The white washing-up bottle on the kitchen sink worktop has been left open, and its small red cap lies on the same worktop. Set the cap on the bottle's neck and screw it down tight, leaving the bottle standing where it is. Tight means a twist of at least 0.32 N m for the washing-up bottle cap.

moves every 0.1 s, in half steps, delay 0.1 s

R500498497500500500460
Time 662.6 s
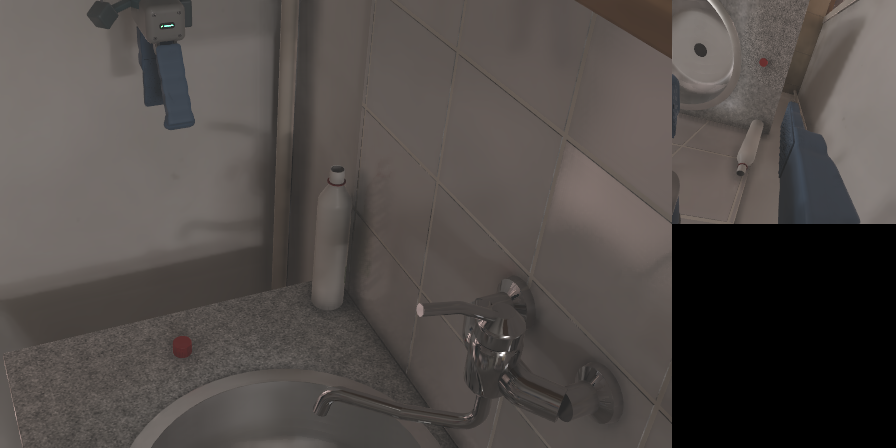C536 R453646516500600499457501590090e408531449

R502508494501504498460
R506526489501512496460
R508550483501520493500
R512572479499528489474
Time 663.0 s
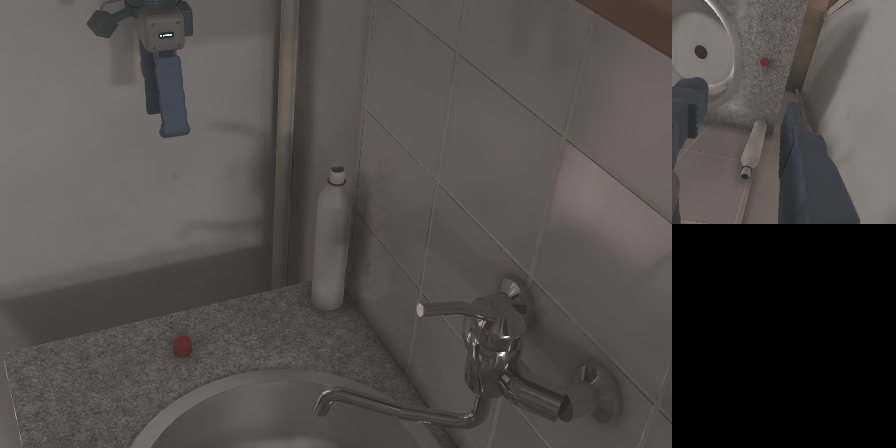C536 R454650515501600499462501593058e409531449

R517584475499532489500
R517586475500534487500
R517586475500534487500
R515586476500534487500
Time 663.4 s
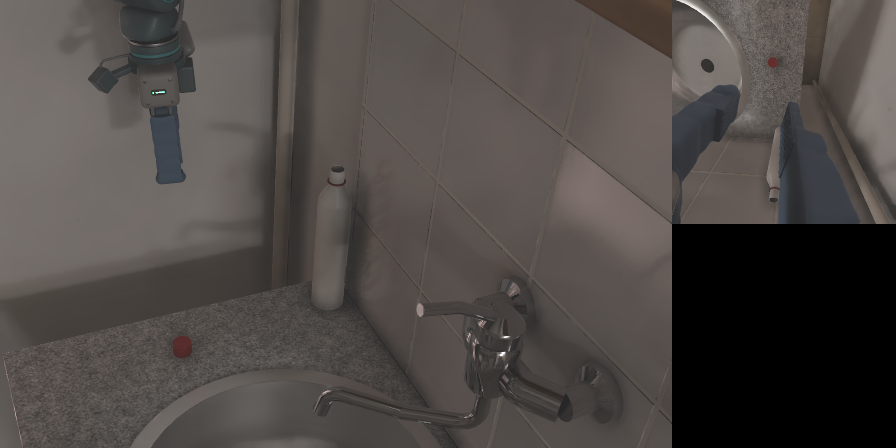C536 R458668510509600497485504599045e413535455

R515586479500534487500
R515586479500534487500
R514586480500534487500
R511588480500534487500
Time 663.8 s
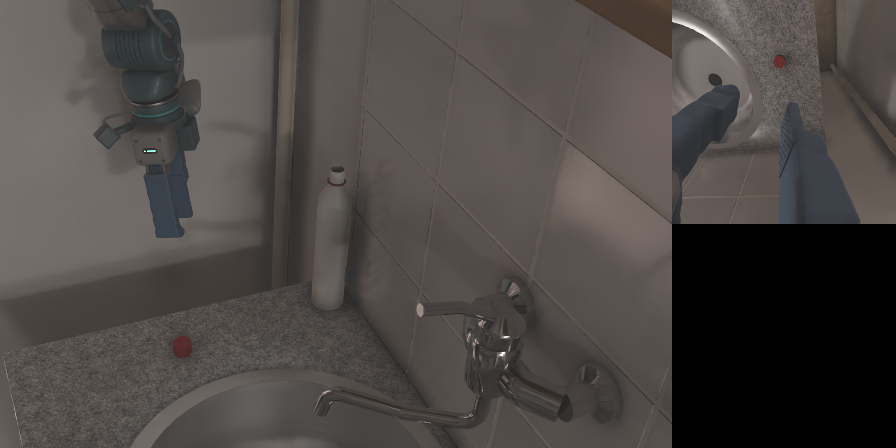C536 R461687506517598493510505599045e419543464

R508588483500534487500
R508588483500534487500
R509588486500534487500
R507588488501534486500
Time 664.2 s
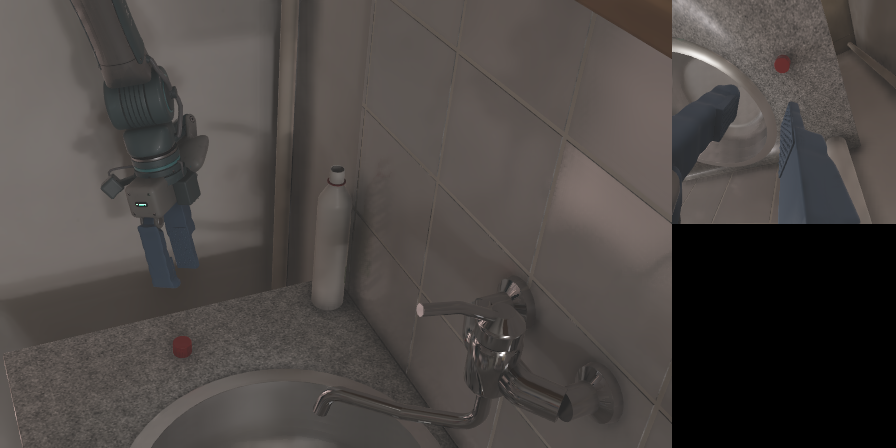C536 R463706503523597487534504594045e425556475

R505578491500532487500
R501564493500526490500
R501546496501520493500
R500530497501514496500
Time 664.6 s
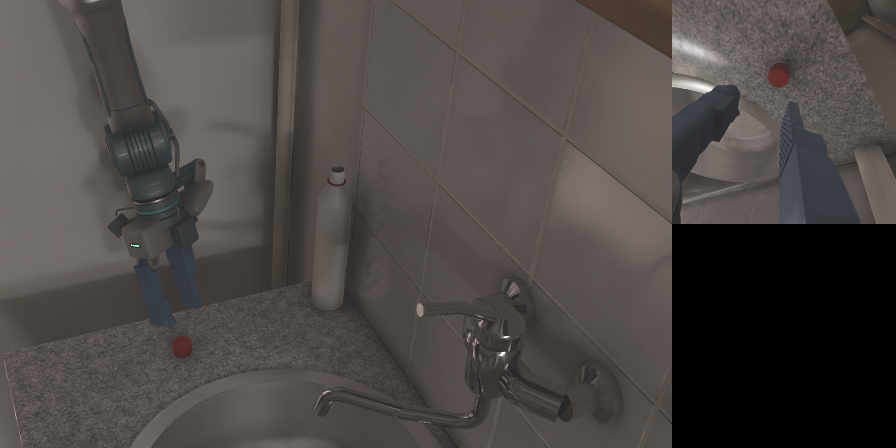C536 R464722501527594481553501585045e429570485

R500516497
R500504497501502498500
R500498497
hold
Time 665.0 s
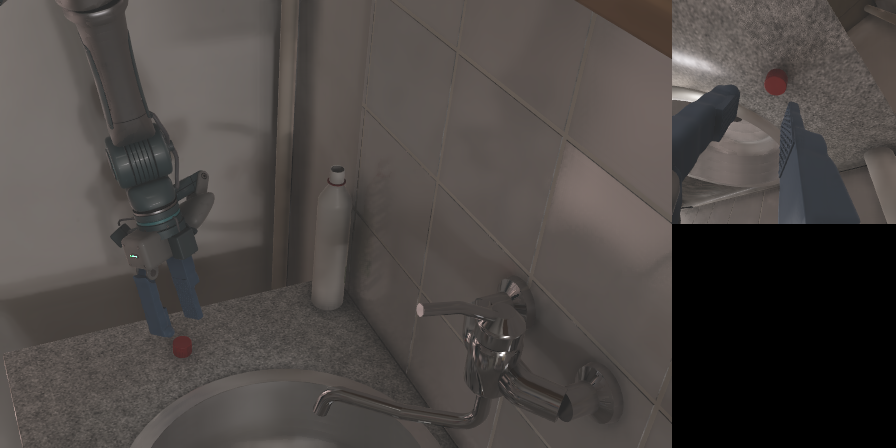C536 R464725501528594480557500582045e429574487

hold
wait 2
R498494496
hold
hold
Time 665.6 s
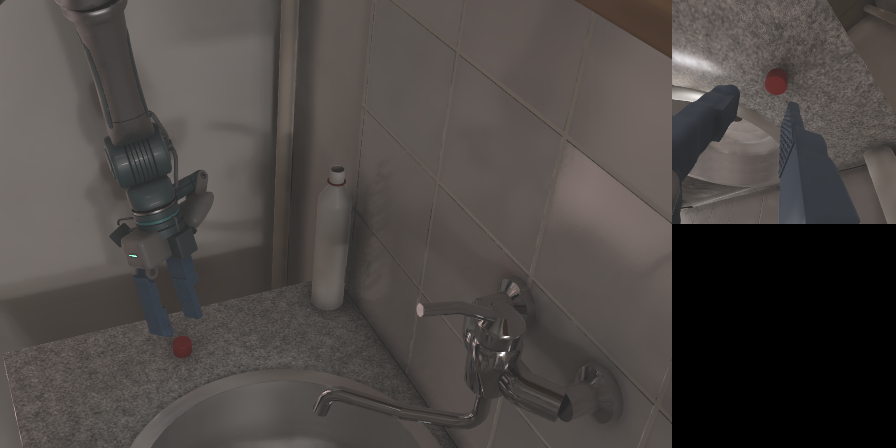C536 R464725501528594481557500582045e429574487

hold
R500514497
R500532500
R500542500
R498542499
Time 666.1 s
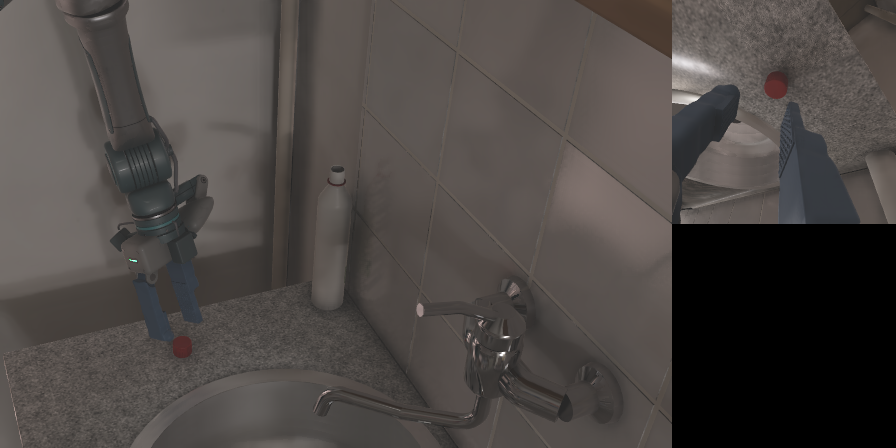C536 R464728501528594480557500582045e430577488

R498534496
R497526495500500500494
R496516492
R497508495
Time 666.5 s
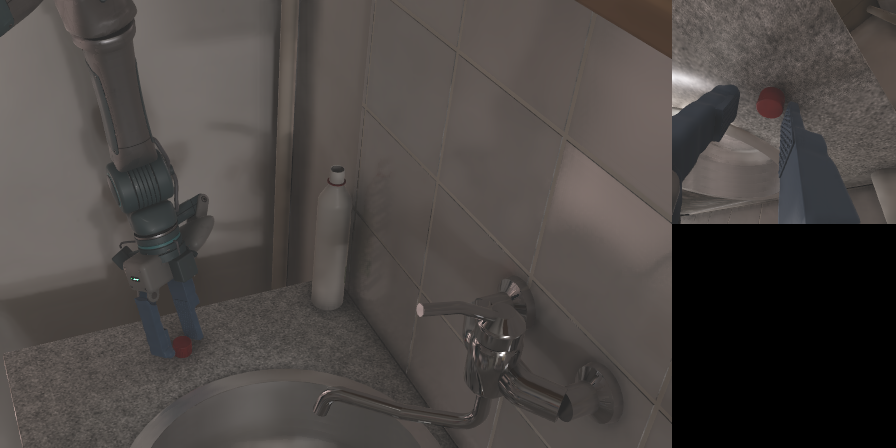C536 R464737501528594480557501582045e432585491

R497500495
R498498496
hold
R500498497501500498461
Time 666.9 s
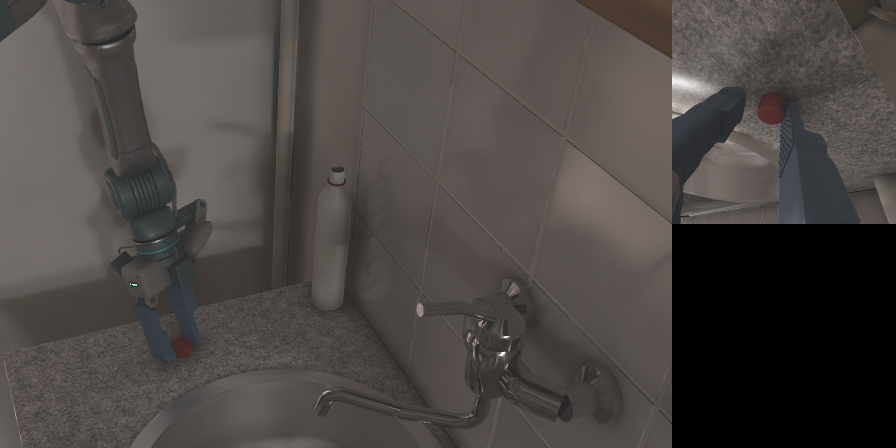C536 R464737501528594480557501582039e432585491

hold
hold
hold
hold
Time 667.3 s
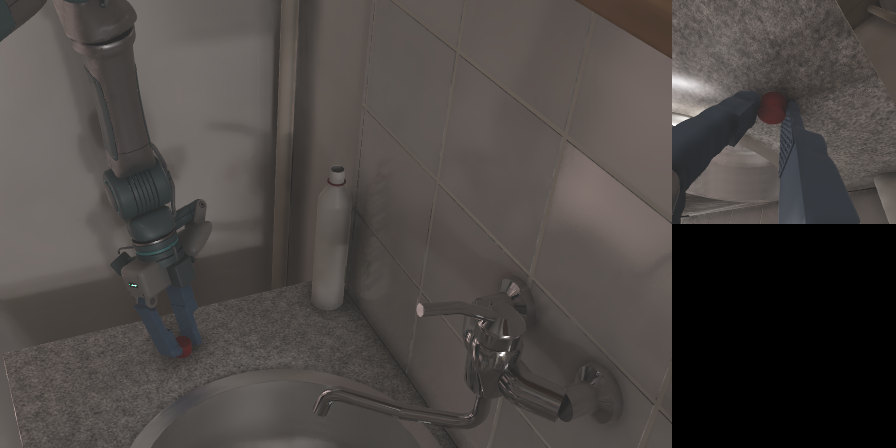C536 R464737501528594481557500582026e432585491

hold
R500478497500498500500
R503454500500494500500
R509426505500482500500
R515410510500470500500
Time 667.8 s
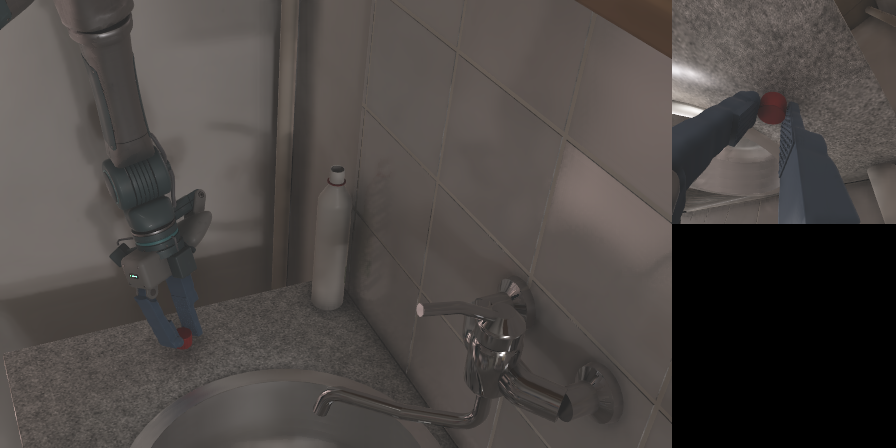C536 R464732501529594482554500584026e431581490

R521402515500462500500
R526404519500460500500
R531408522500462500500
R535410526500462500500
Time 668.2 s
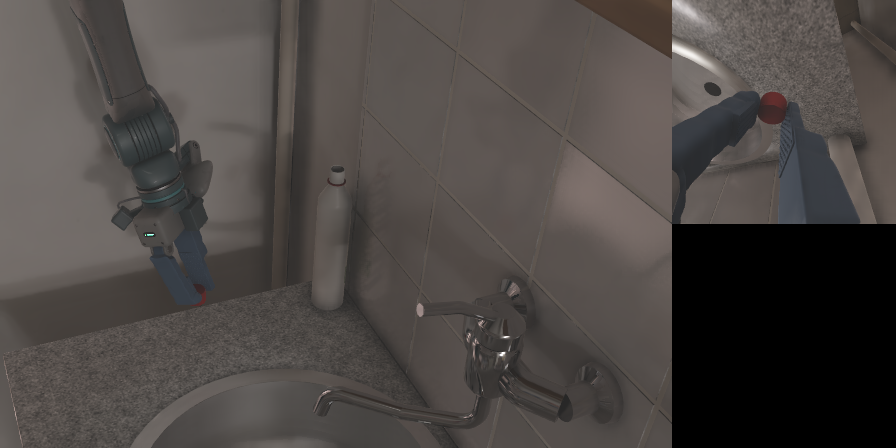C536 R469712505533594490529500596026e428565481

R539410529500462500500
R539410529498462499500
R539412529498460499500
R540412530500460500500
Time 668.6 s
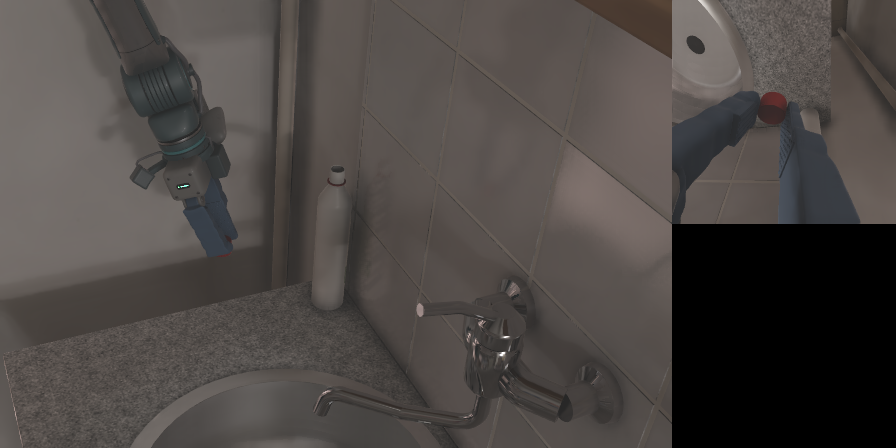C536 R477694511534594499502500600026e426553472

R544414531501460498500
R546418535501460498500
R553430540500460500500
R560440546500460500500
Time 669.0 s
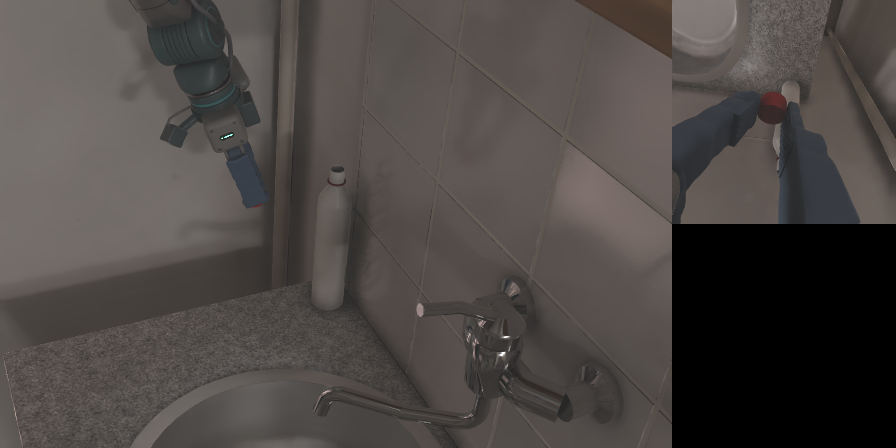C536 R487677519533594509474500597026e425546463

R569460551500460500500
R572476554501462498500
R565490547501470498500
R549498537501480498500
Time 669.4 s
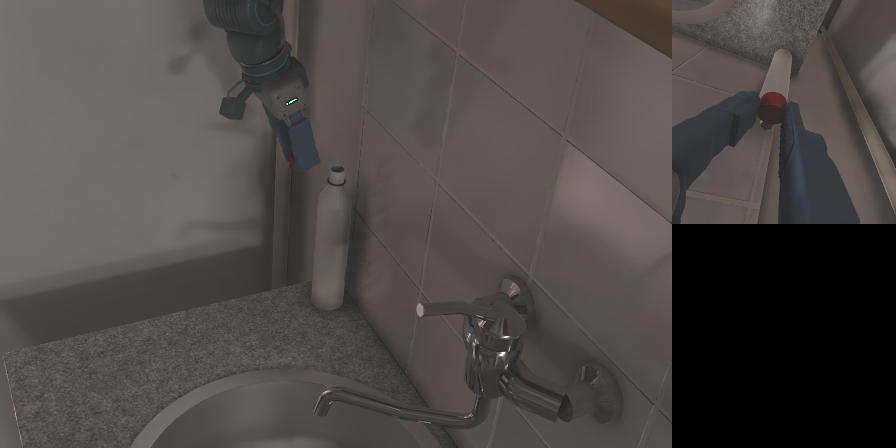C536 R502670530528594517449500586026e431549463

R534502525501490498500
R521502515
R511500506
hold
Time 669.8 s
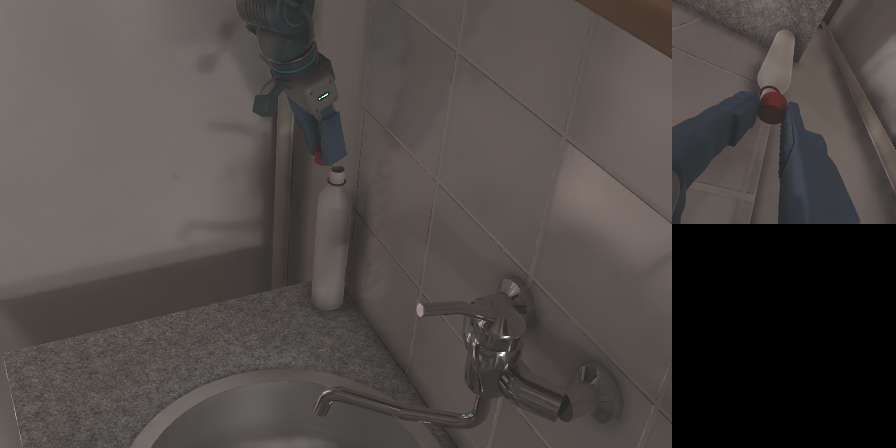C536 R509671535528594519443500582026e436555466

hold
R498496496
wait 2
R512498502
R523498503
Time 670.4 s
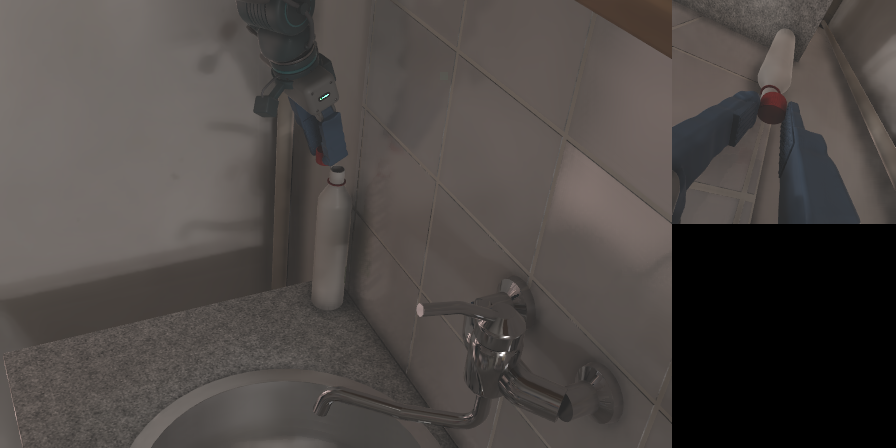C536 R509671535528594519444500583026e436555466

R523506503
R514512501
hold
hold
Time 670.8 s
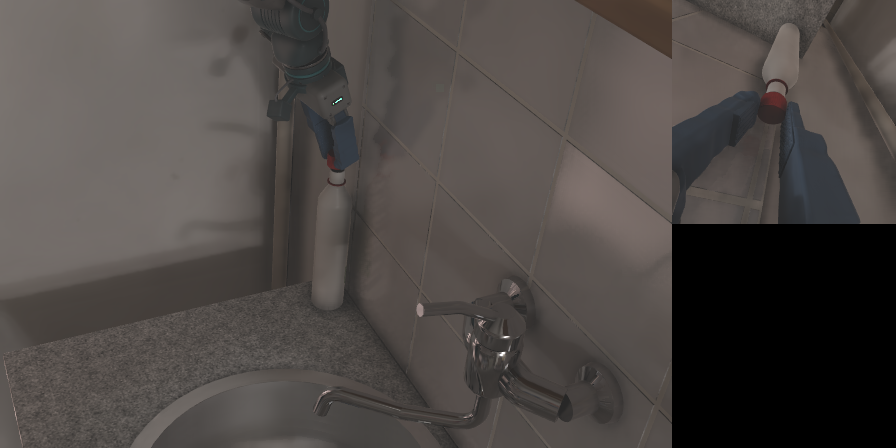C536 R513673536527594519444500583026e439559467

hold
hold
R500498497
R500502497
R500506497
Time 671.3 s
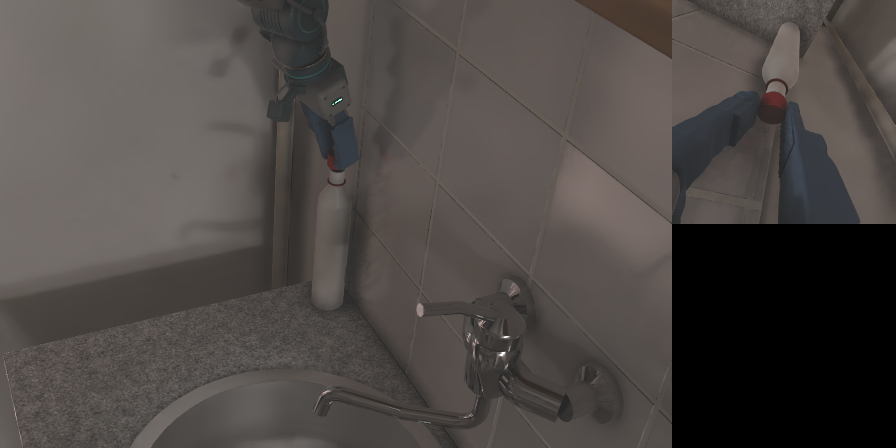C536 R513673536528594519444500583026e439559467

R500508497
R500508497
R500508497
R498510496
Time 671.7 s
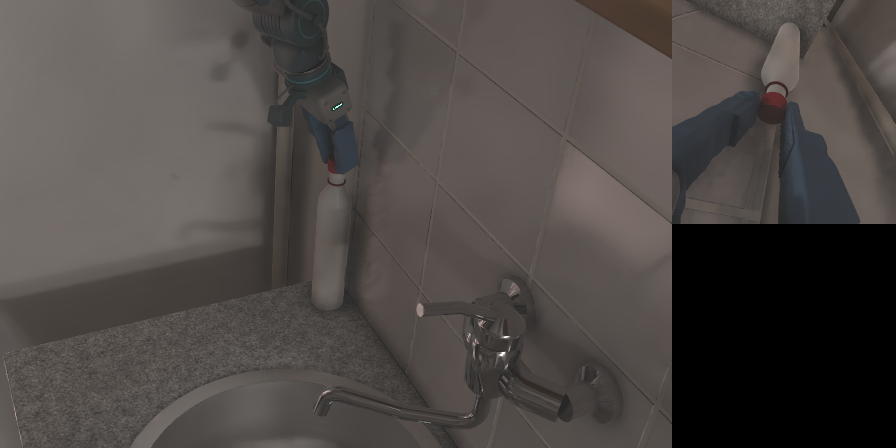C536 R513675536528594520444500583026e440560468

R498496496500500500500
hold
hold
hold
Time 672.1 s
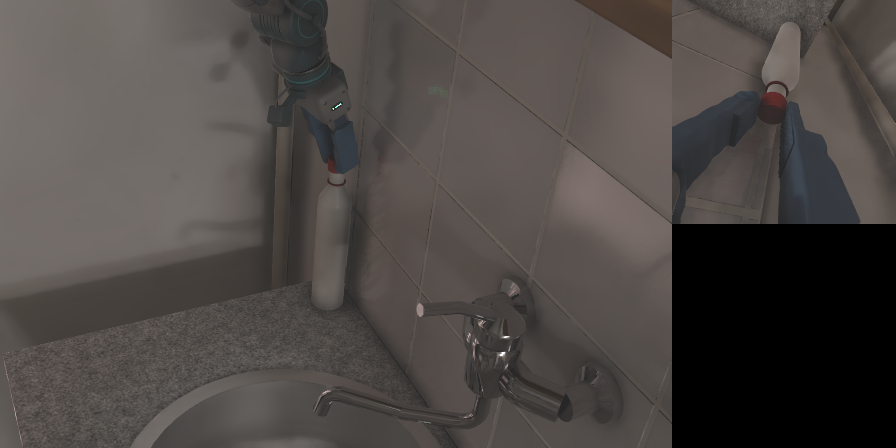C536 R513675536528594520444500583026e439560467

hold
hold
R498490499
R498486499
hold
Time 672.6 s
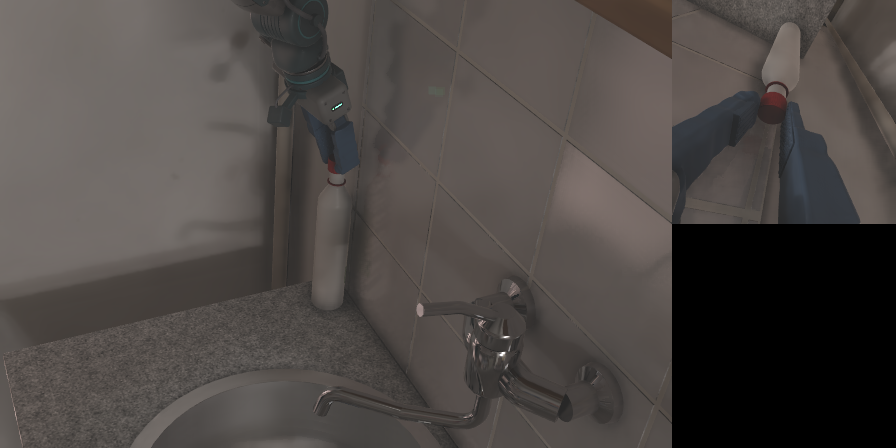C536 R513674536528594520444500583026e439559467

R498492496
hold
hold
R500498497
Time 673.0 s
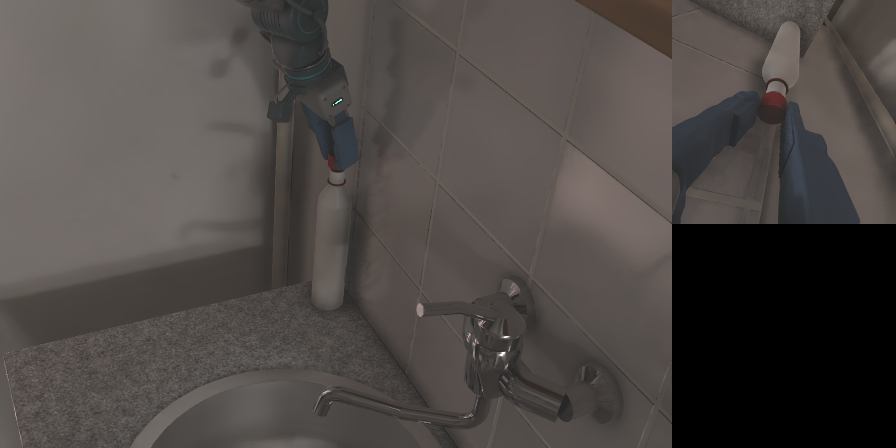C536 R513673536528594520444500583026e439559467

R500502497
R500506497
R500508497
R498508496
